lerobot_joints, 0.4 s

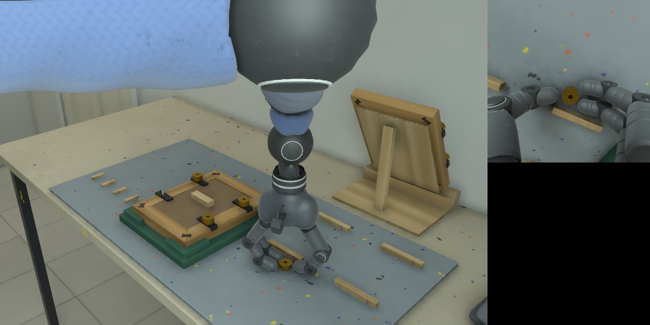R joints 98 53 -121 101 -64 0 23, 727 -414 13, 0 0 -100, -40 92 0, 28, tips 0 -26 159, 15 25 160, -15 24 160. Torso joints 720. Base. Camera 154 -921 614, 61 66 -44, 73 -68 -1
{"j1.pos": 98.2, "j2.pos": 53.2, "j3.pos": -121.4, "j4.pos": 101.4, "j5.pos": -64.4, "j6.pos": -0.4, "j7.pos": 23.2, "grip.pos": 18, "thumb_x.pos": 0.0, "thumb_y.pos": -25.9, "thumb_z.pos": 158.8, "index_x.pos": 15.2, "index_y.pos": 24.6, "index_z.pos": 159.7, "middle_x.pos": -15.2, "middle_y.pos": 24.3, "middle_z.pos": 160.0, "t1.pos": 720.4, "forward.pos": 0.0, "left.pos": 0.0, "turn_left.pos": 0.0}

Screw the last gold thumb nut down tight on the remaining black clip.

{"j1.pos": 98.1, "j2.pos": 53.2, "j3.pos": -121.4, "j4.pos": 101.4, "j5.pos": -64.4, "j6.pos": -0.4, "j7.pos": 23.2, "grip.pos": 12, "thumb_x.pos": 0.0, "thumb_y.pos": -20.9, "thumb_z.pos": 158.8, "index_x.pos": 15.2, "index_y.pos": 19.6, "index_z.pos": 159.7, "middle_x.pos": -15.2, "middle_y.pos": 19.3, "middle_z.pos": 160.0, "t1.pos": 720.4, "forward.pos": 0.0, "left.pos": 0.0, "turn_left.pos": 0.0}
